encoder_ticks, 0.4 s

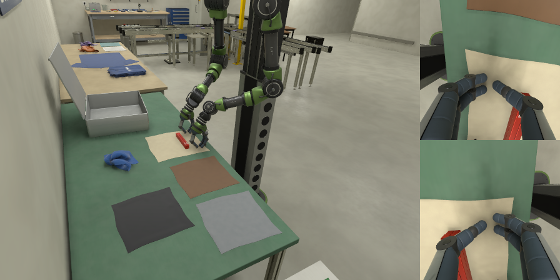R joints -37 -20 90 -34 -43 -124, 322 -92 17, -2 0 -100, -100 1 2, 10, tips 0 -14 144, 12 13 146, -12 13 146. L joints -34 -19 90 -32 -42 -127, 331 95 17, -2 0 -100, 100 0 -2, 8, tips 0 13 144, 12 -13 145, -12 -12 145. Torso joints 816. Base. Camera 907 1238 817, -42 -75 -51, -88 47 4
1631,1823,3074,1663,1559,643,10,0,-14,144,12,13,146,-12,13,146,1657,1831,3069,1682,1571,605,8,0,13,144,12,-13,145,-12,-12,145,816,0,0,2048

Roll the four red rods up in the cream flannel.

1641,1829,3069,1668,1563,631,3,0,-10,146,12,8,147,-12,7,147,1665,1837,3063,1687,1574,594,1,0,9,145,12,-9,146,-12,-7,147,816,0,0,2048
